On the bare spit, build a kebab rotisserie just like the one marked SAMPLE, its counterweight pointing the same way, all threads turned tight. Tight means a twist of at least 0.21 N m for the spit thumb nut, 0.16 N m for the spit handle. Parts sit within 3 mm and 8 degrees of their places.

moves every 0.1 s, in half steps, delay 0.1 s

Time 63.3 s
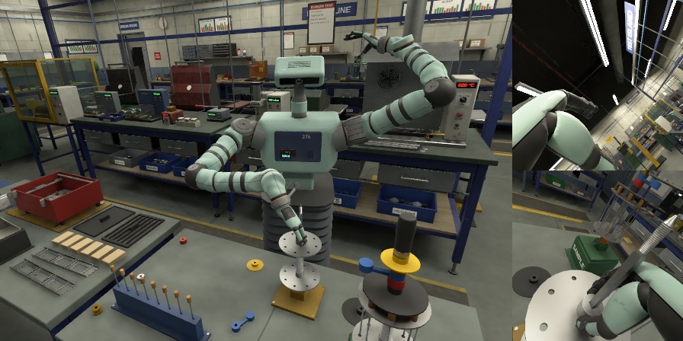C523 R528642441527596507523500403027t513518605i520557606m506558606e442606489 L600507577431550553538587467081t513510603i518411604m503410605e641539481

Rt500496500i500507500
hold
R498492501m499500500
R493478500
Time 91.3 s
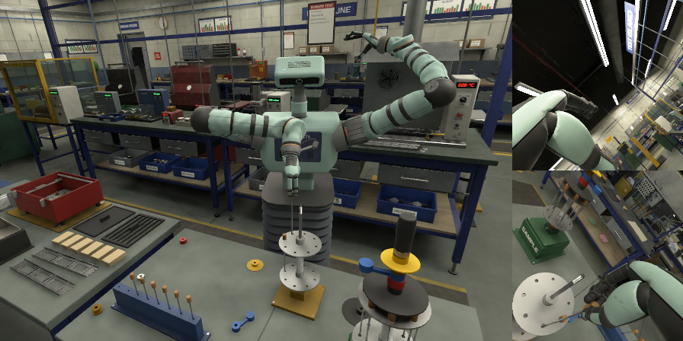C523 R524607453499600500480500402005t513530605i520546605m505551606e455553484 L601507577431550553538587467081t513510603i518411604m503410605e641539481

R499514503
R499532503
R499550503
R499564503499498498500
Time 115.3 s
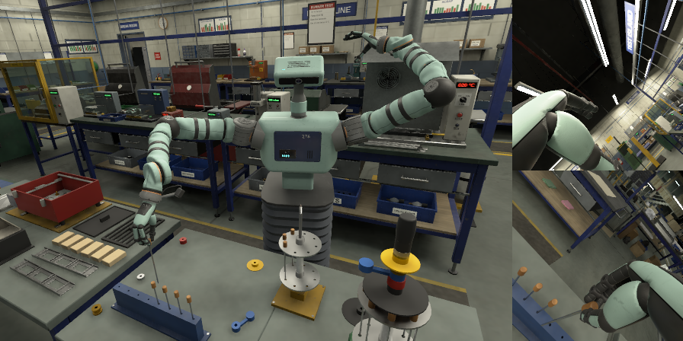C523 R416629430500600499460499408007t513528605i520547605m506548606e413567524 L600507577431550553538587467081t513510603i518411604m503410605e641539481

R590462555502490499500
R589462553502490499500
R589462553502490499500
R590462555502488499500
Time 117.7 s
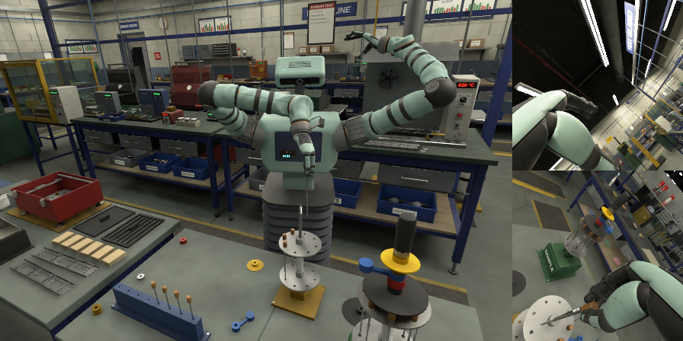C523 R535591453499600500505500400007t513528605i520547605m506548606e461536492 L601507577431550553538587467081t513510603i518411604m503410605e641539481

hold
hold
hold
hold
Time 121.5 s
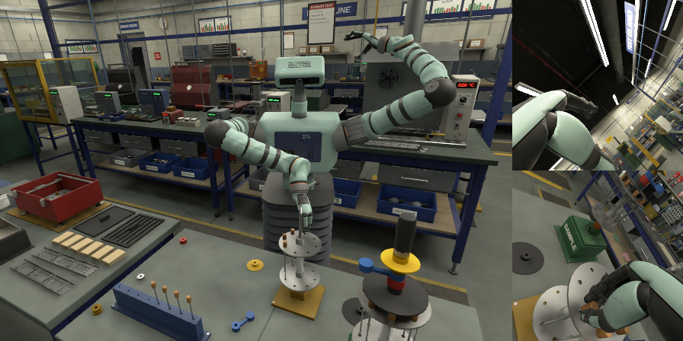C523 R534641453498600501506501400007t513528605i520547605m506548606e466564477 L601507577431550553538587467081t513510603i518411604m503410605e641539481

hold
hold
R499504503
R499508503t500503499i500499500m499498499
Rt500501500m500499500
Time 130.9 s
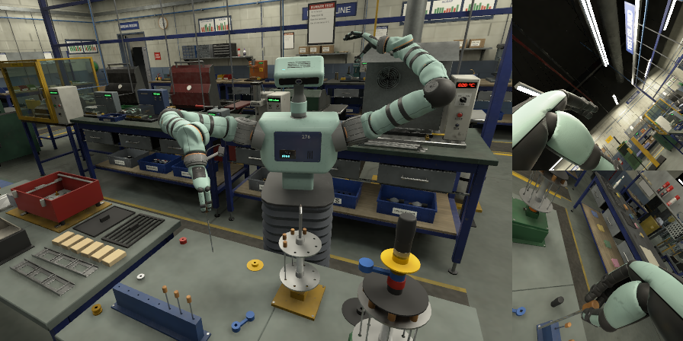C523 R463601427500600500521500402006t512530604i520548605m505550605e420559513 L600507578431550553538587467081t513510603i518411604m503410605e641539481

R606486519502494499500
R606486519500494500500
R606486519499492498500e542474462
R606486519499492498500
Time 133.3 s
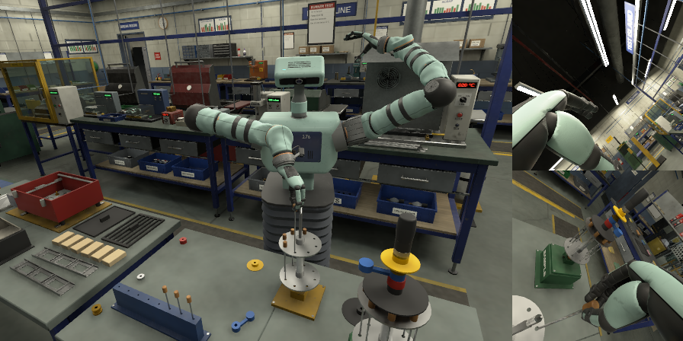C523 R523606430498600494532495405006t512530604i520548605m505550605e450552487 L600507577431550553538587467081t513510603i518411604m503410605e641539481

R499504503
hold
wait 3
R496498505
hold
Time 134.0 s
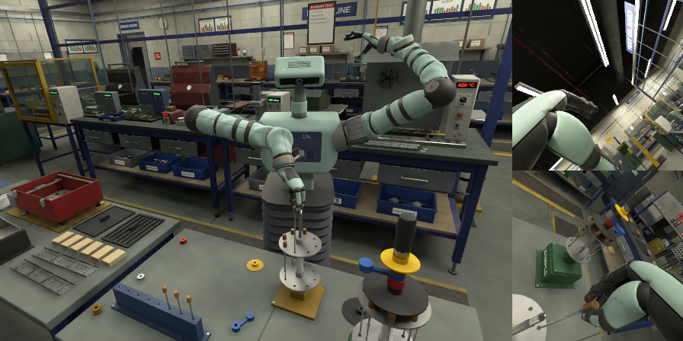C523 R523607430498600494532495405006t512530604i520548605m505550605e450553487 L601507577431550553538587467081t513510603i518411604m503410605e641539481

hold
R497496502
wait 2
R499514503
R499532503
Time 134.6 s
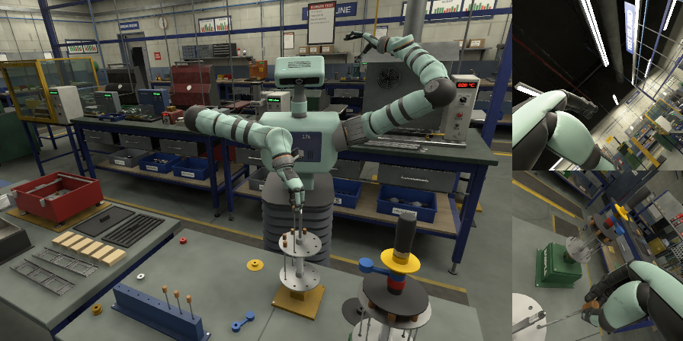C523 R523607430498600494532495405006t512530604i520548605m505550605e449553487 L601507577431550553538587467081t513510603i518411604m503410605e641539481

R499550503
R499564503
R499568503
R499568503
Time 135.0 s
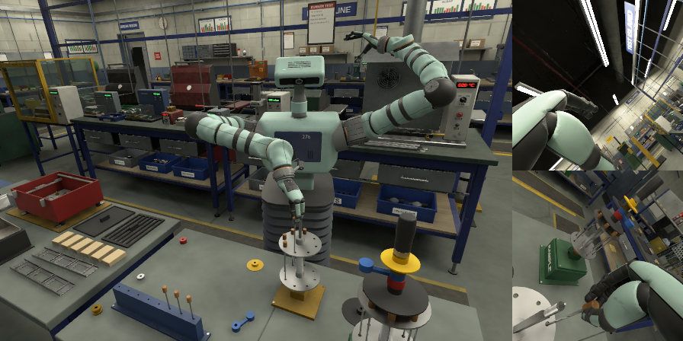C523 R523616430498600494532495405006t512530604i520548605m505550605e450559485 L601507577431550553538587467081t513510603i518411604m503410605e641539481

R499568503
R500564504e509538488
R500552504500500500500
R498540504
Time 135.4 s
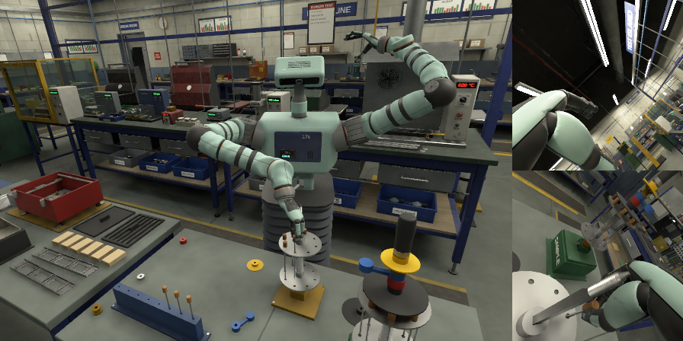C523 R523634430498600494532495405006t512530604i520548605m505550605e451568482 L600507577431550553538587467081t513510603i518411604m503410605e641539481

R499524503
R497512502
R497504502
hold
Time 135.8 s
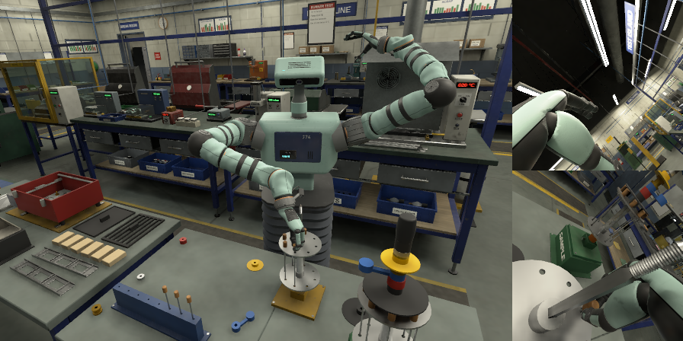C523 R523640430498600494532495405006t512530604i520548605m505550605e451573481 L601507577431550553538587467081t513510603i518411604m503410605e641539481

hold
hold
R499502503
R499506503t500503500i500498500
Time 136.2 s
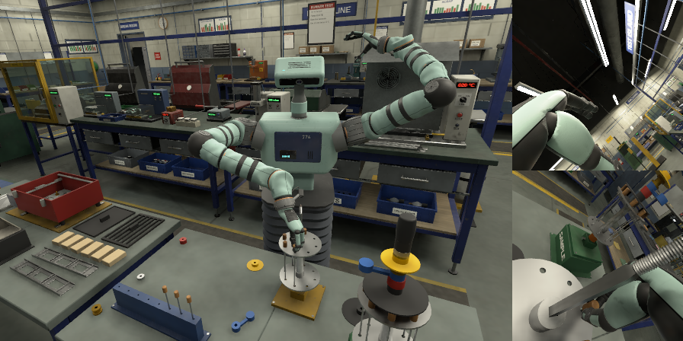C523 R523641430498600494532495405006t512530604i520548605m505550605e451573481 L601507577431550553538587467081t513510603i518411604m503410605e641539481

Rt500501500i500499500m500499500
Rt500499500i500501500m500501500
Ri500502500m500502500
Rt500498500i500502500m500502500
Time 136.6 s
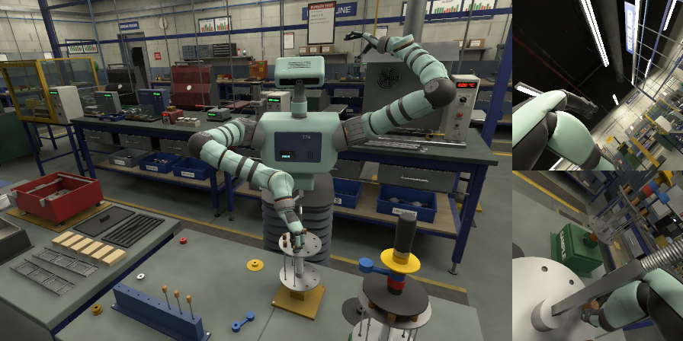C523 R523642430498600494532495405008t512529605i520548606m505550605e451574481 L601507577431550553538587467081t513510603i518411604m503410605e641539481

Rt500497500i500503500m500503500
Rt500494500i500507500m500506500
Rt501495500i500507500m500504500
Rt501496500
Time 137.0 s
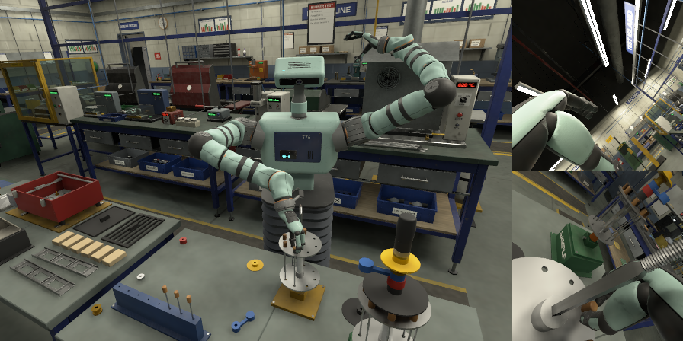C523 R523642430498600494532495405017t512524605i520554606m505556605e451574481 L601507577431550553538587467081t513510603i518411604m503410605e641539481

hold
hold
R497472502
R494448499
R482436483
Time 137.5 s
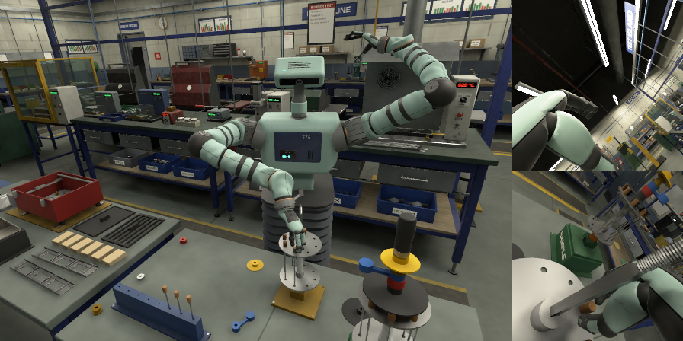C523 R523640430498600494532495405022t513522605i520557606m505557605e451572481 L601507577431550553538587467081t513510603i518411604m503410605e641539481

R464438468
R433468471
R407502482502500499500
R395516490
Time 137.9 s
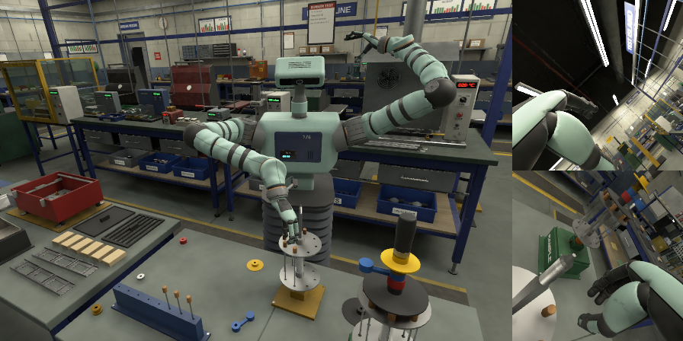C523 R515629424498600494532495405022t513522605i520557606m505557605e446567485 L601507577431550553538587467081t513510603i518411604m503410605e641539481

R396518492502500499500
R398518490e452510537
R398518490503500501500e456504539
R398518490
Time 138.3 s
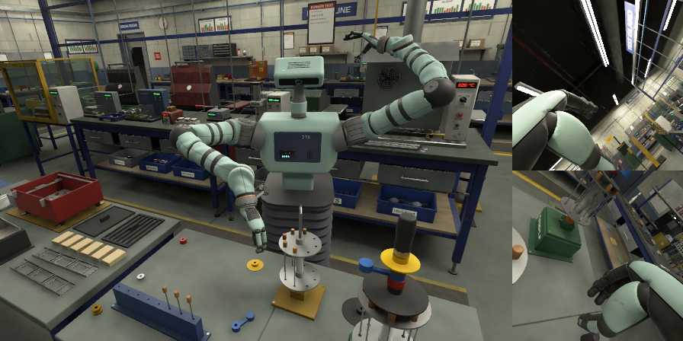C523 R493634422499600496532496405022t513522605i520557606m505557605e433570493 L600507577431550553538587467081t513510603i518411604m503410605e641539481

R399516489
R398518490502500499500
R398518490
R398518490
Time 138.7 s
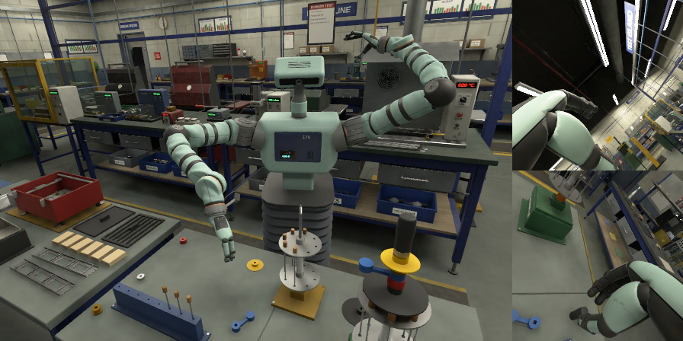C523 R470638419499600498532498405022t513522605i520557606m505557605e425572501 L600507577431550553538587467081t513510603i518411604m503410605e641539481

R398518490501500502500
R398518490503500501500
R399518489
R399518489
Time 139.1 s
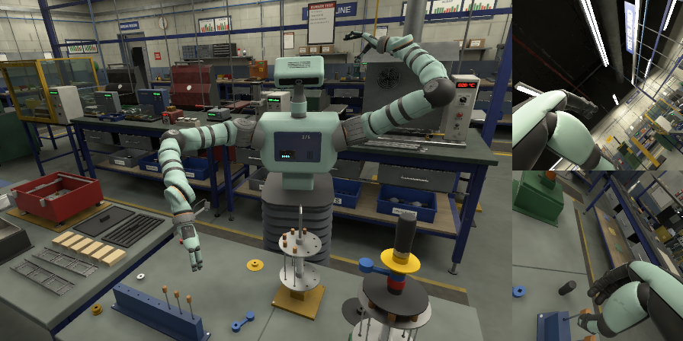C523 R447643416500600499532499405022t513522605i520557606m505557605e420578506 L600507578431550553538587467081t513510603i518411604m503410605e641539481

R402518490500500500500
R418514492
R441510496501500502500
R468502498
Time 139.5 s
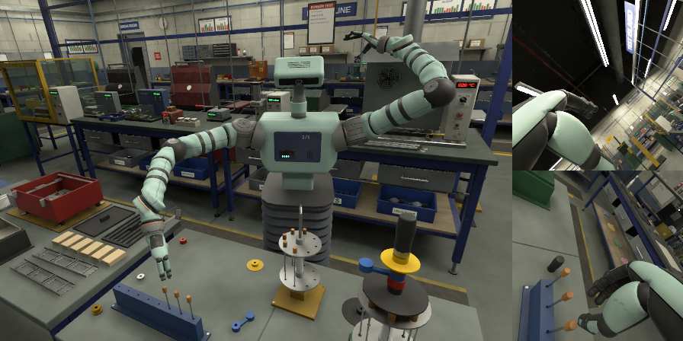C523 R426647414501600500532500405022t513522605i520557606m505557605e420587506 L600507577431550553538587467081t513510603i518411604m503410605e641539481

hold
R501496502
hold
hold
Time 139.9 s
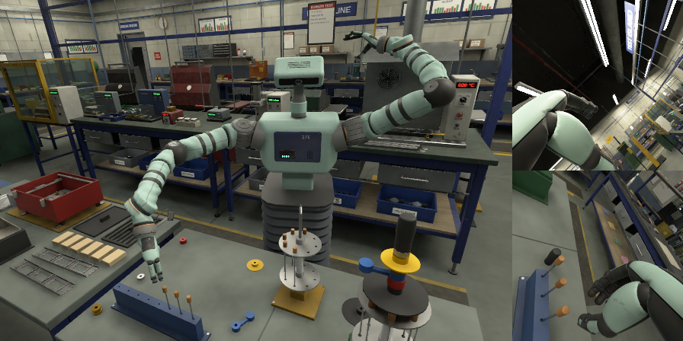C523 R422648413500600500532500405022t513522605i520557606m505557605e421588505 L600507577431550553538587467081t513510603i518411604m503410605e641539481

hold
R503496501
hold
hold
hold
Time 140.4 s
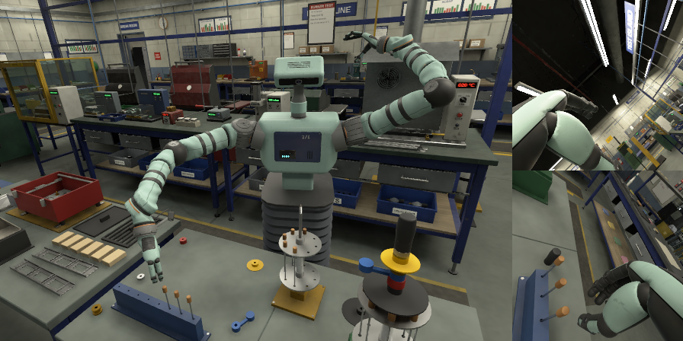C523 R422648413500600500532500405022t513522605i520557606m505557605e421588505 L600507577431550553538587467081t513510603i518411604m503410605e641539481

R509520504e504506495
R516542507e505516497
R513546506e505524497
R510540505499498498500t500504500i500496500m501497500e506524499
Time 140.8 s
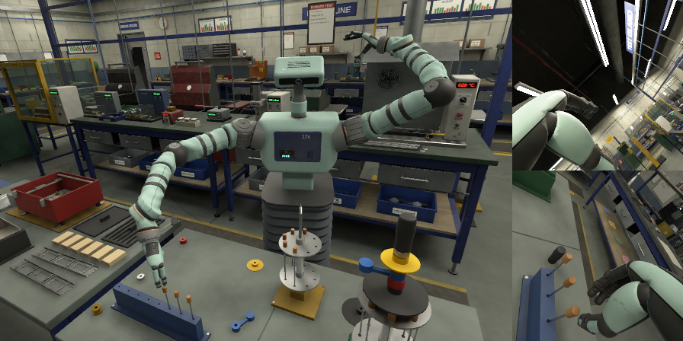C523 R424654414500600500532500405022t513522605i520557606m505557605e421589505 L600507578431550553538587467081t513510603i518411604m503410605e641539481

R505534504t500506500i500494500m501495500
R501524502i500494500m500495500
R500514504t500505500i500494500m500495500
Rt500505500i500494500m500495500
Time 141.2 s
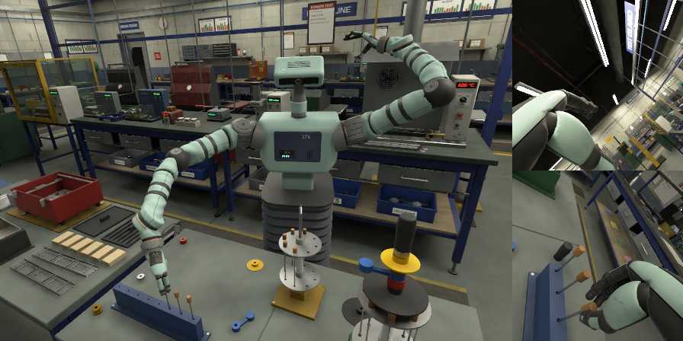C523 R425661414501600500533500406012t513527605i520551606m505552605e423594504 L600507577431550553538587467081t513510603i518411604m503410605e641539481

R501498502t500505500i500494500m500495500
Rt500501500i500497500m500499500
Rt500504499i499498499m500499499
Rt500505498
hold
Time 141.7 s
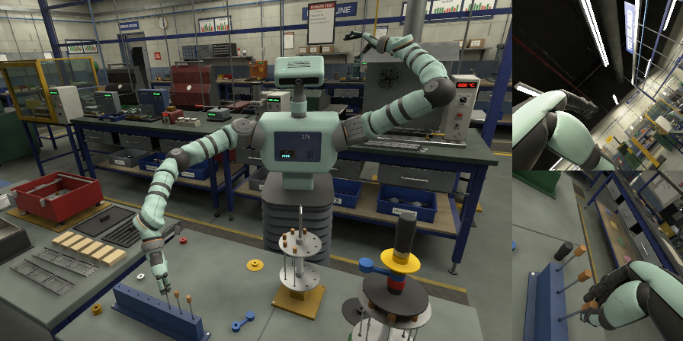C523 R425662414500600500533500406007t513528605i521547606m506549606e423595504 L600507578431550553538587467081t513510603i518411604m503410605e641539481

Rt501504499
hold
hold
R499474503
R499450503
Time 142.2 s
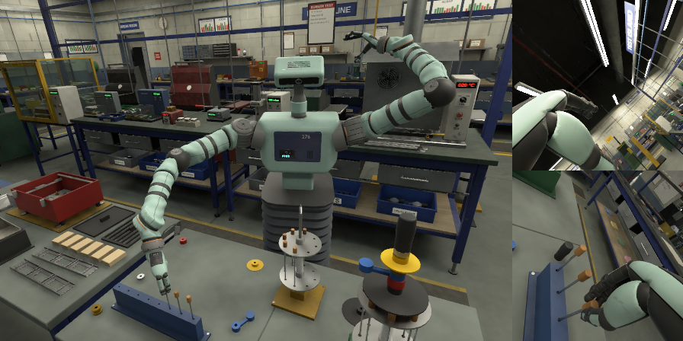C523 R425661414500600500533500406007t513529605i520548606m506549605e423595504 L600507578431550553538587467081t513510603i518411604m503410605e641539481

R501428502
R501412502
R502404503
R502402503e495444508
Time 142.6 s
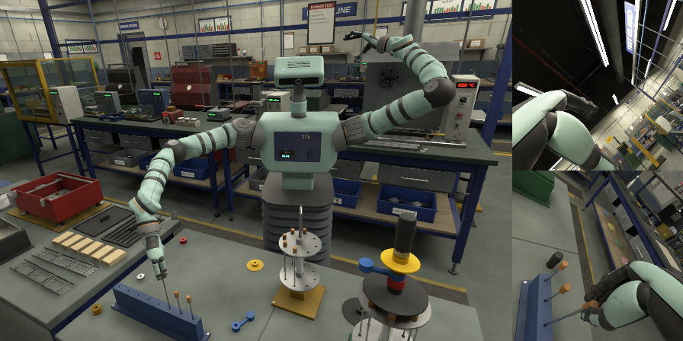C523 R425645414500600500533500406007t513529605i520548606m506549605e420587506 L600507578431550553538587467081t513510603i518411604m503410605e641539481

R501398502
R501394502500498500500
R501392502500496500500
R502394503500496500500
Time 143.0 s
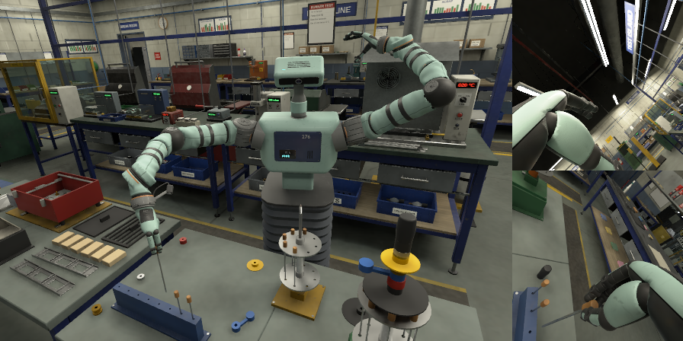C523 R425623414500600500534500406007t513529605i520548606m506549605e419575508 L600507577431550553538587467081t513510603i518411604m503410605e641539481

R506400510500496500500
R514410519500496500500
R523426533500496500500
R530442545502496499500
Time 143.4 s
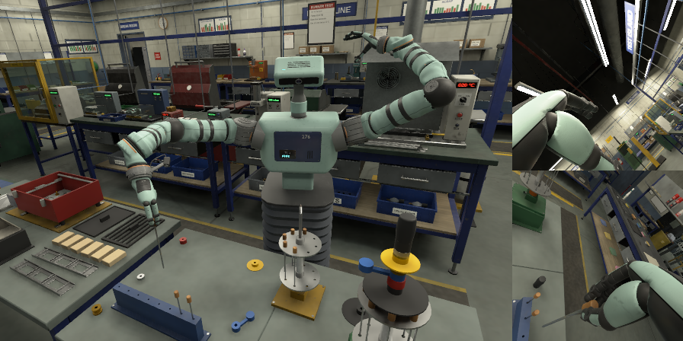C523 R427602417500600499537499407007t513529605i520548606m506549605e420567510 L600507577431550553538587467081t513510603i518411604m503410605e641539481

R541460559502496499500e483470548
R550476573502496499500e479474560
R556488583502494499500e478480568
R562494589
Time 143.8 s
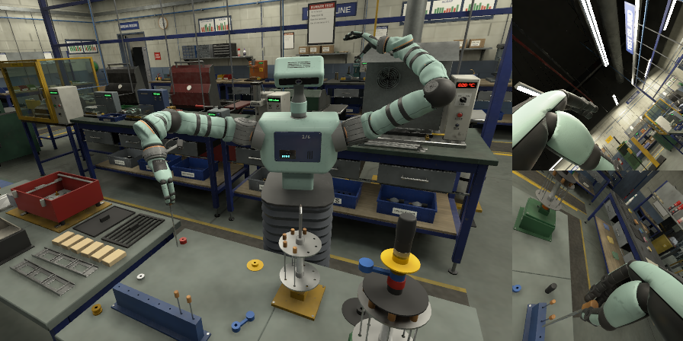C523 R437595430500600499539500408007t513529605i520548606m506549605e415560521 L600507578431550553538587467081t513510603i518411604m503410605e641539481

R565498589502496499500
R564498592502494499500
R563498590
R565498589502496499500
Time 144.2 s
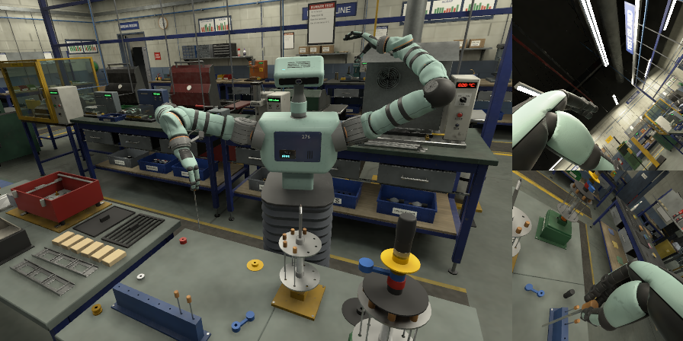C523 R450595450499600499542499409007t513529605i520548606m506549605e412558536 L600507578431550553538587467081t513510603i518411604m503410605e641539481

R565498587503494498500
R568500583503494498500
R572500566501494497500
R575498550
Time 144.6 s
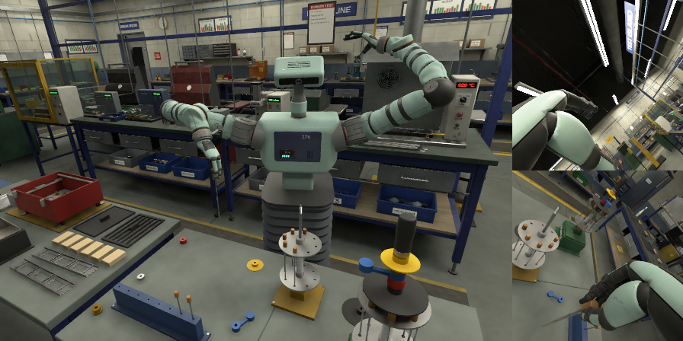C523 R464595468499600499545500411007t513529605i520548606m506549605e411556547 L600507578431550553538587467081t513510603i518411604m503410605e641539481

R581498528503496498500
R588498505502494499500
R593498483502494499500e523476408
R596498469
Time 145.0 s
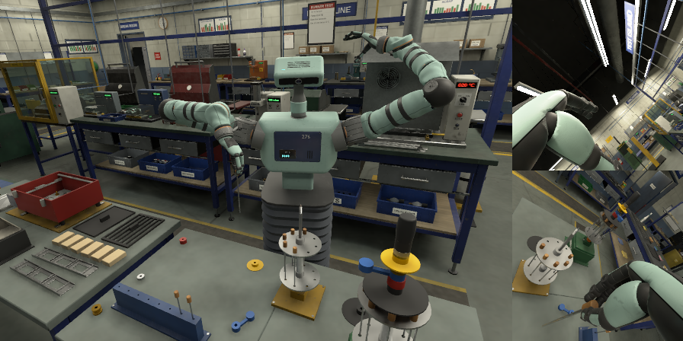C523 R482595472499600500548500412007t513529605i520548606m506549605e412554540 L600507578431550553538586467081t513510603i518411604m503410605e641539481

R599498462499496498500
R600498459499496498500
R599498458499496498500
R599496458499494498500
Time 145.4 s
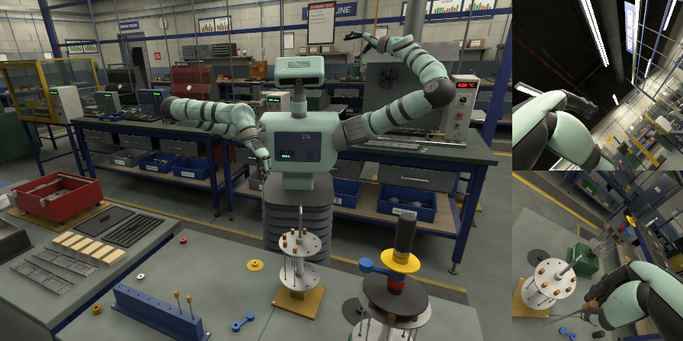C523 R504595463499600501550501414007t513529605i520548606m506549605e422549516 L600507577431550553538587467081t513510603i518411604m503410605e641539481

R599498458
R599498458497496499500
R599498458497496499500
R594498458496496498500
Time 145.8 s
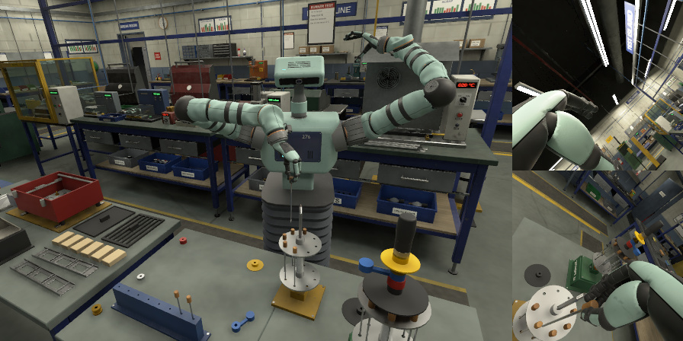C523 R526595453499600501553501416007t513529605i520548606m506549605e440546497 L600507577431550553538587467081t513510603i518411604m503410605e641539481

R578498466498496497500t499503499
R555498475
R528496488
hold
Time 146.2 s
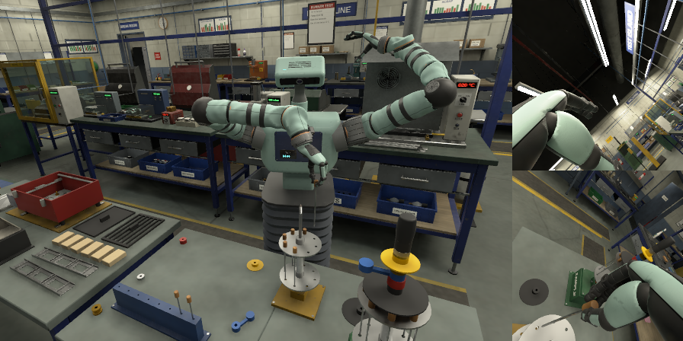C523 R542595446499600501555501417007t512529605i520548606m506549605e456547487 L601507577431550553538587467081t513510603i518411604m503410605e641539481

hold
R497498502
hold
hold
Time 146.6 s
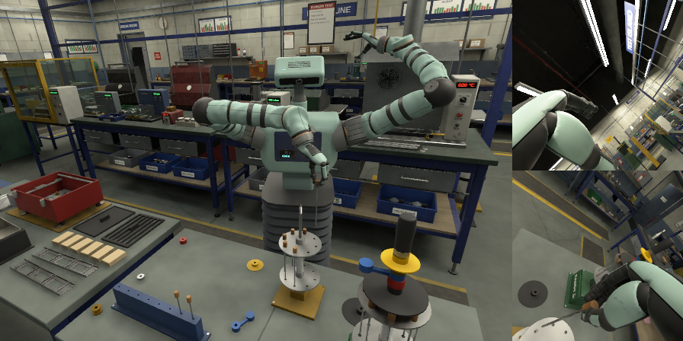C523 R542595446500600500555500417007t512529605i520548606m506549605e457547486 L600507578431550553538587467081t513510603i518411604m503410605e641539481

hold
R497498502t501504499
hold
hold
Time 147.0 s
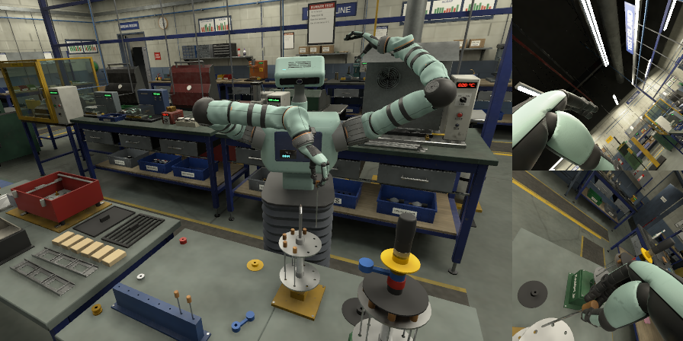C523 R542595446500600500555500417007t512529605i520548606m506549605e457547486 L601507577431550553538587467081t513510603i518411604m503410605e641539481

hold
hold
R498510504498500501500
R495524503
